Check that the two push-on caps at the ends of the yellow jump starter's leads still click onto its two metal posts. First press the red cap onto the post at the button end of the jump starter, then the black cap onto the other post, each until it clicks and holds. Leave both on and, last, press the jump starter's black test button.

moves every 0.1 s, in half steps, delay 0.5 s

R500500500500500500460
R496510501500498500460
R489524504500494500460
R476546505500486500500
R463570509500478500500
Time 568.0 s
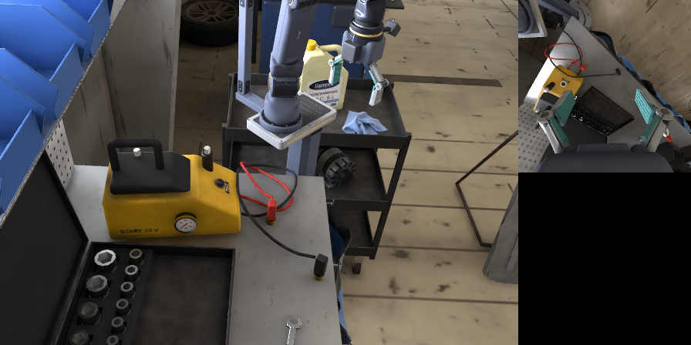C541 R556638479500600500569500428096e530610542

R455586511500474500460
R455590511500474500464
R455592511500474500500
R453592510500472500500
R452592512500472500500
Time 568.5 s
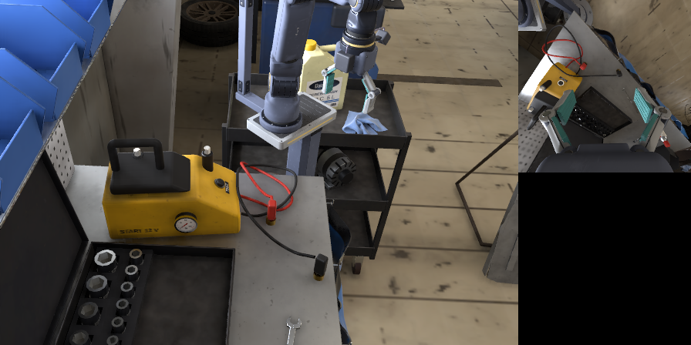C541 R551649480500600500576500436087e527608549

R454592513500474500500
R455592511500472500500
R453592510500472502500
R455592511500470502500
R457592511498468500500
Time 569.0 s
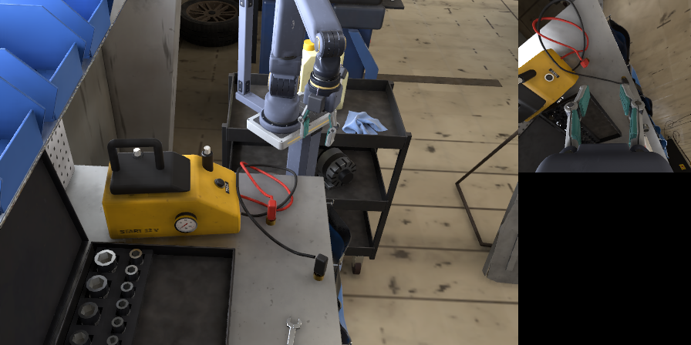C541 R538675483500600500591500458051e526607556

R459590510498472500500
R463588509500476500500
R472582508500484502500
R483570505500492502500
R491548502500496500500
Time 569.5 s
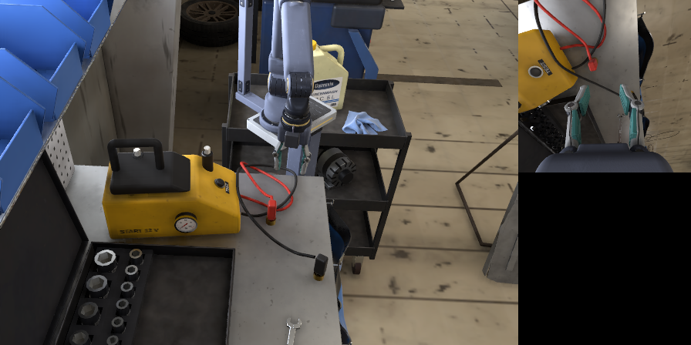C541 R525701486500600500599500485051e523608551

R496522501
R500506500
hold
R500500500
hold
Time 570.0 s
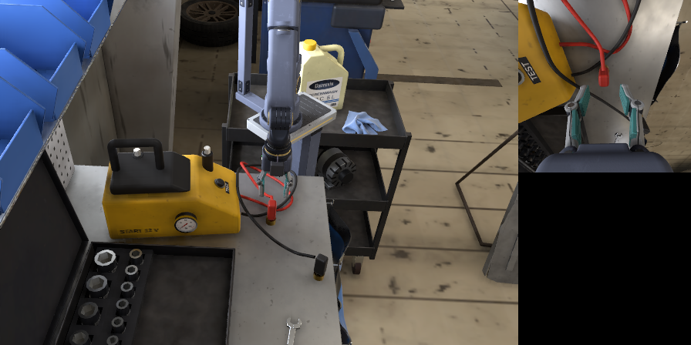C541 R518722488500600500600500499051e518612539

hold
R500508500
R500522500
R500540500
R500554498
R502554500
R500540500
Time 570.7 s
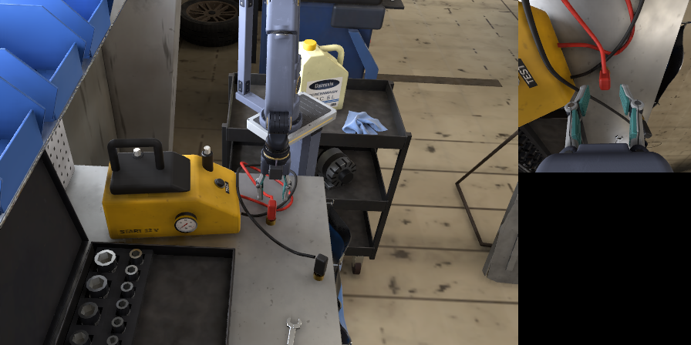C541 R518723488500600500600500499051e518612538

R500524500
hold
hold
R500500500500502500461
hold
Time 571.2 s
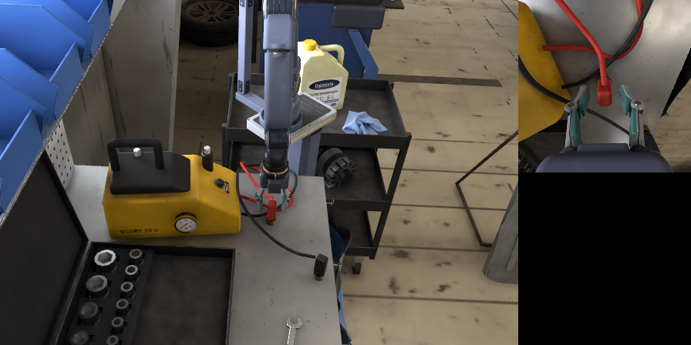C541 R518736487500600500600500499051e516617528

hold
hold
hold
hold
hold
hold
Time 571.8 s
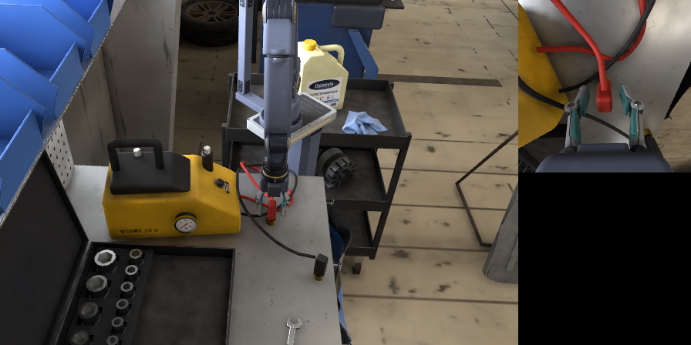C541 R518737488500600500600500498048e516618528

hold
hold
hold
R500490498
R500474498
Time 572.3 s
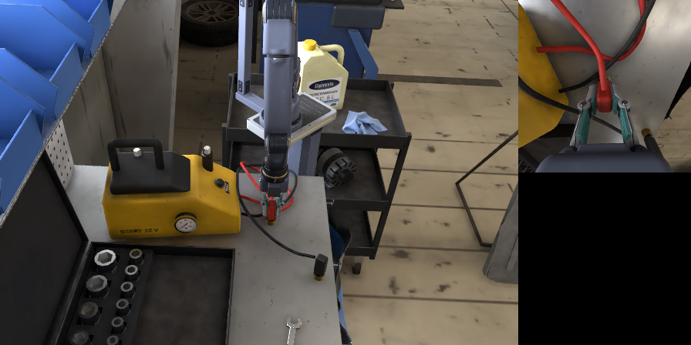C541 R518737488500600500600500498021e516618528

R493450503
R484426507
R470416514
R455416519
R446420525502498500500
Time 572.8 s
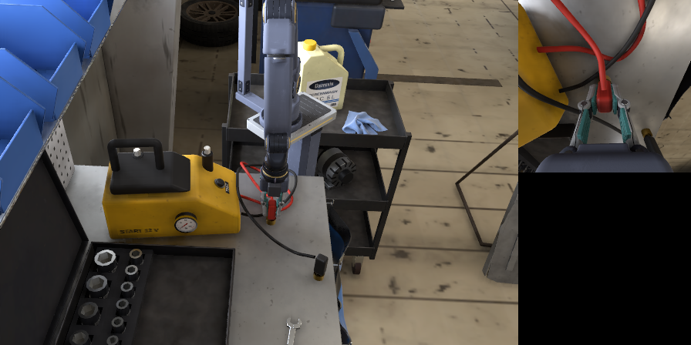C541 R518736487500600500600500498021e517616530

R438424530
R432428531
R428432532
R425434533
R425438533
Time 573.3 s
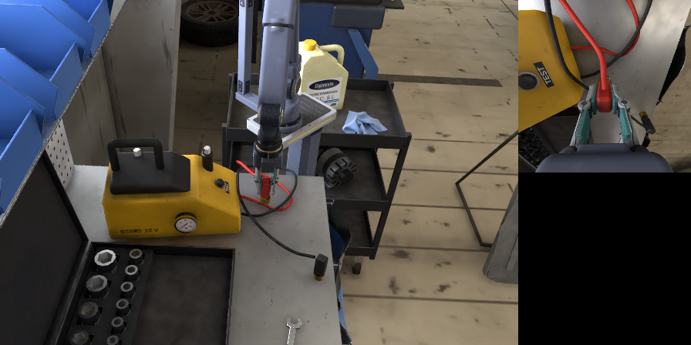C541 R510715491500600500600500498021e518609549

R425442533
R425448533
R437464529
R455486521
R473498511
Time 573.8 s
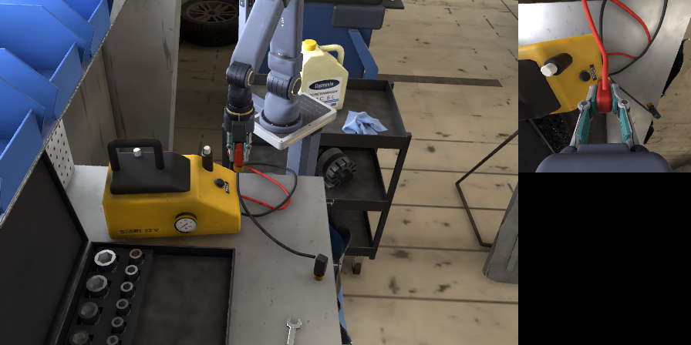C541 R491695500500600500600500499021e521607561

R487502505
hold
hold
R500500500
hold
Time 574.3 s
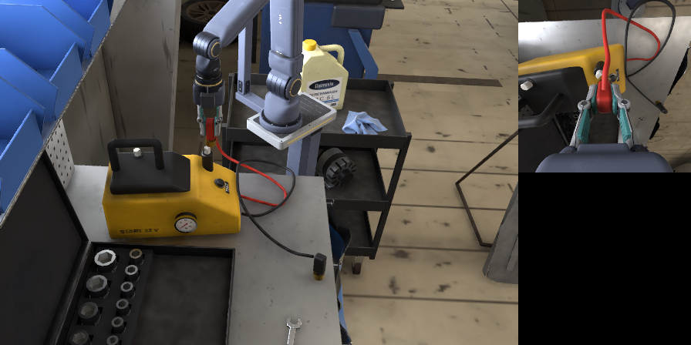C541 R475686507500600500600500499021e520607562

hold
R500500500502498500500
R500504500
R500508500
R500510500
R500510500
R500510500
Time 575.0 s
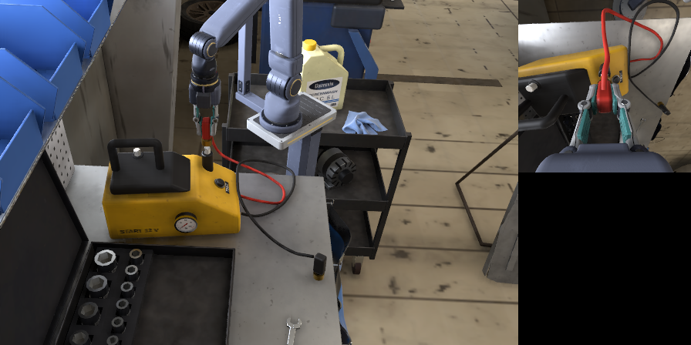C541 R474686508500600500600500499021e520607561

R500510500
R500510500
R500510502
R500510502
R500512500
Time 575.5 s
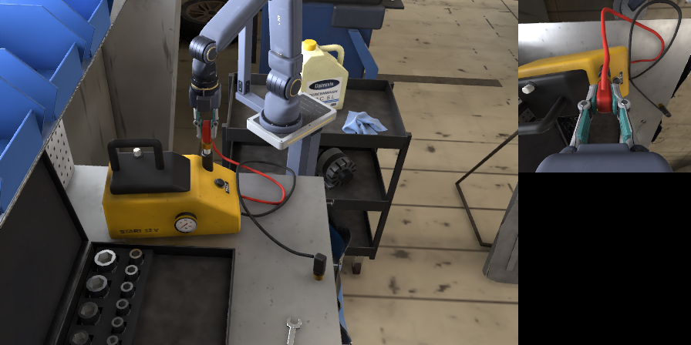C541 R474689507500600501600500499021e519607561

R500514500
R500514500
R500514500
R500518500
R500520500
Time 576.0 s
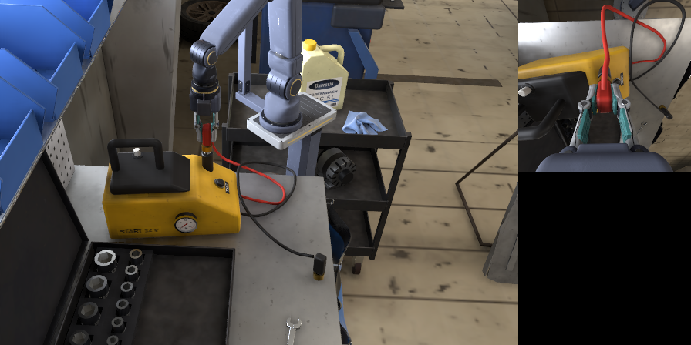C541 R474692508500600501600500499021e519607560

hold
hold
R500504500
R500496500
hold
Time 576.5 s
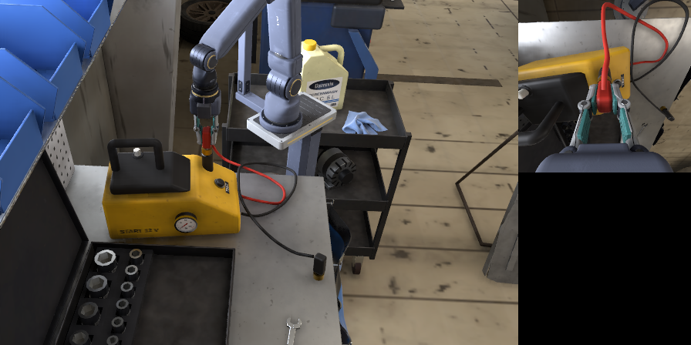C541 R474694508500600501600500499021e518607559

R500494500
hold
hold
R500498500500500500529
R500500500
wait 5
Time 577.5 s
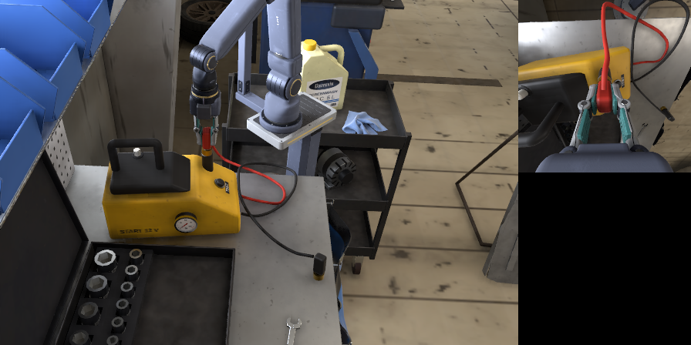C541 R474694508500600500600500499021e518607559

hold
R500484500
R500464500
R502442500
R502430498
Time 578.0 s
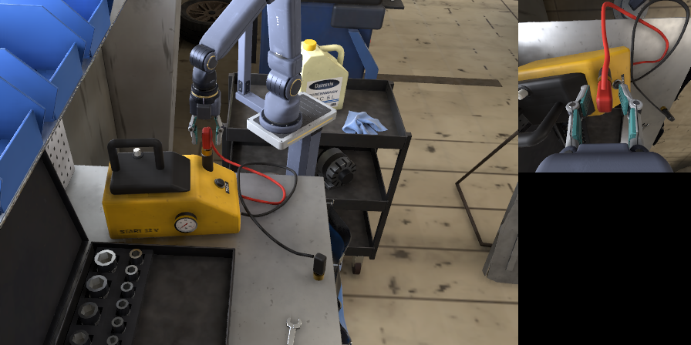C541 R474694508500600501600500499050e518607559

R508444493500498500500
R515470485500494500500
R531496472500488500500
R546514459500484500500
R560528447500478498500
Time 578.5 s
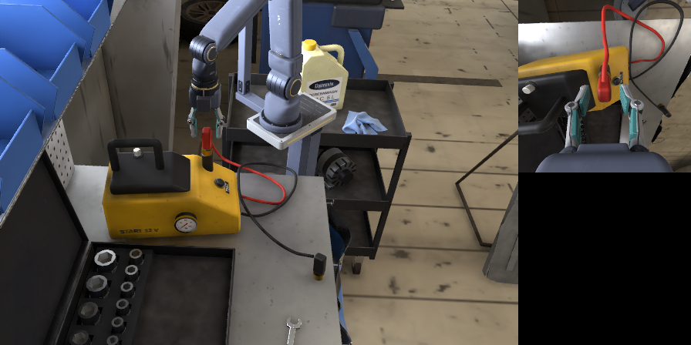C541 R474684508500600500600500499050e521606562

R571536437500474498500
R575538434498474500500
R575538434498474500500
R575538434500474500500
R576538432500474500500
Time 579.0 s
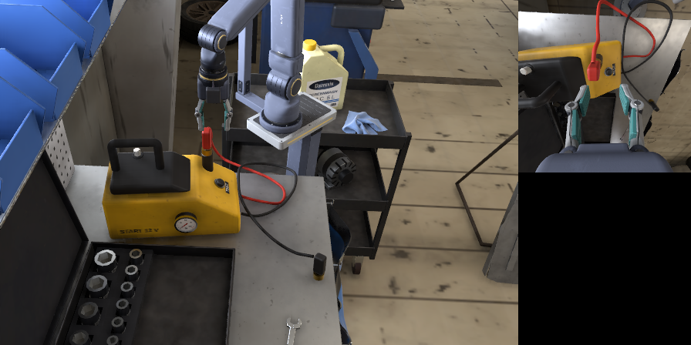C541 R483681500499600500600500510050e521607560

R574538432498474500500
R575538434498472498500
R575538434498472498500
R574538432498474500500
R574538432498474500500
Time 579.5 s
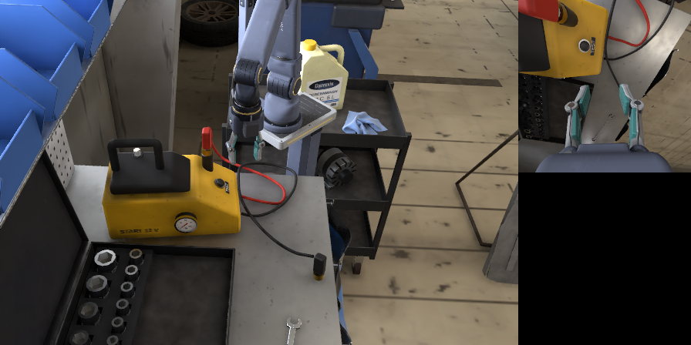C541 R504691482499600501594500535050e518609548

R573540434498472500500e519538430
R573542436498468500500
R569544437498468500500
R561548441498474500500
R554552450498482500500
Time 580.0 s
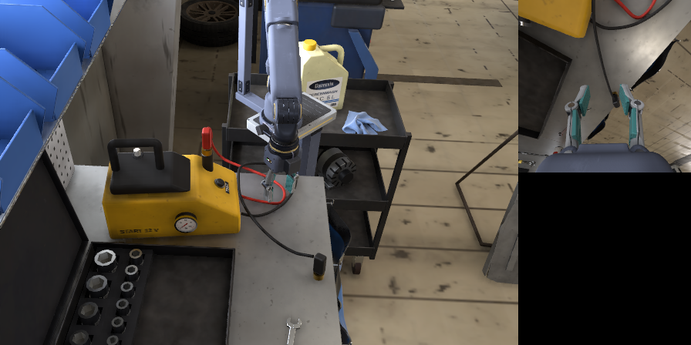C541 R524702463500600501582500558050e518617528

R536550467498488500500
R518542483498494500500
R506526493
R501512496
R498504500
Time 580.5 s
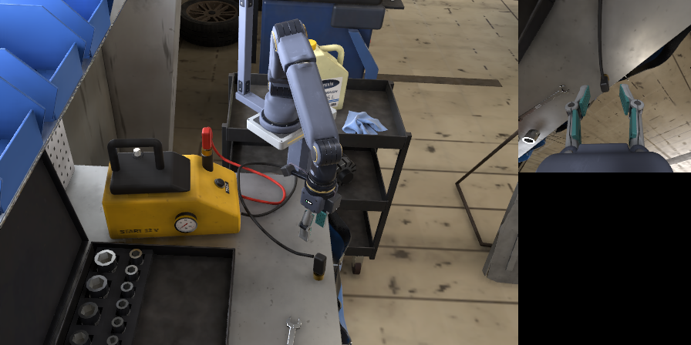C541 R543715446500600501564500577050e524631510

hold
hold
R500500498500498500500
hold
R500500500
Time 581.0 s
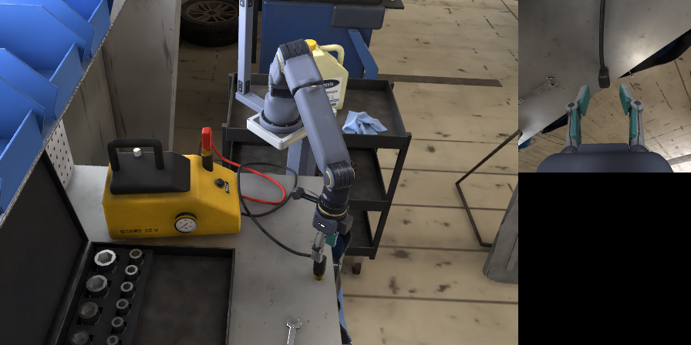C541 R547723442500600500561500580050e525635506

R500502502498500498500
R498514502495498495500
R496528501493496492500
R498546502495496493500
R500556500497496495500
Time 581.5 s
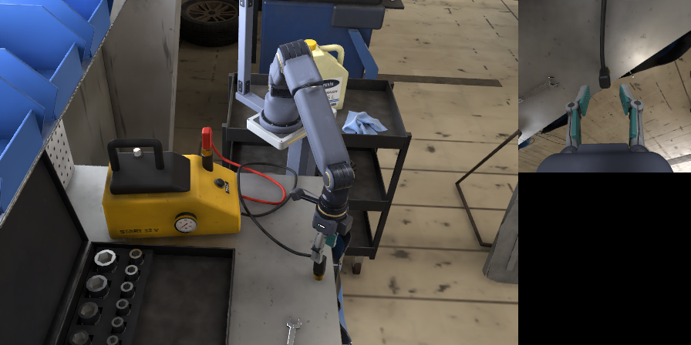C541 R547723442500600500560500580050e525635506

R500550498
R500536500
R502520500
hold
hold
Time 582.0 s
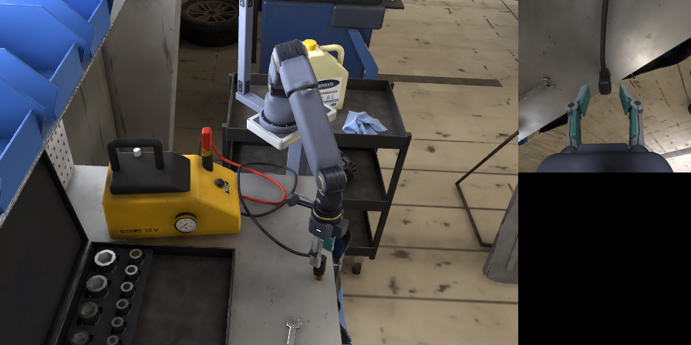C541 R547730443505600496558500582050e523637505

hold
R500498500500500500461
hold
hold
hold
